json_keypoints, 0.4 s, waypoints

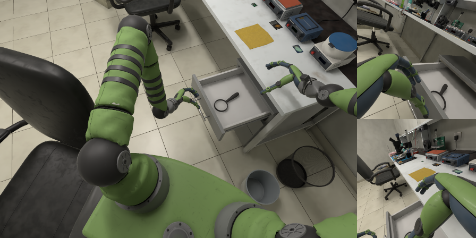R 659 -102 846, 1 73 -69, 99 6 8, 118, tips 15 -28 141, 23 110 144, 6 111 143. L 578 166 612, 41 -71 -58, -88 -48 -3, 58, tips 15 -1 145, 23 -74 144, 6 -74 144. Camera 31 25 1512, 40 18 -90, 41 -91 0
{"right": {"points": [657.8, -188.7, 928.8, 590.6, -105.9, 840.5, 727.9, -97.3, 852.0], "thumb": [15.1, -27.7, 140.8], "index": [23.4, 110.3, 144.2], "middle": [5.8, 110.6, 143.5]}, "left": {"points": [528.7, 250.7, 681.0, 543.4, 146.8, 610.9, 611.9, 184.6, 612.9], "thumb": [15.1, -0.7, 145.1], "index": [22.9, -73.8, 143.8], "middle": [5.8, -74.2, 143.7]}}

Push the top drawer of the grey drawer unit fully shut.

{"right": {"points": [638.2, -225.1, 954.6, 577.2, -121.4, 886.0, 714.9, -132.4, 886.1], "thumb": [15.2, -27.1, 141.6], "index": [23.4, 110.6, 144.1], "middle": [5.7, 110.7, 144.3]}, "left": {"points": [533.4, 236.6, 621.8, 555.4, 135.8, 553.0, 610.1, 167.6, 552.9], "thumb": [15.2, -7.8, 145.7], "index": [22.9, -65.6, 143.8], "middle": [5.8, -66.0, 143.7]}}
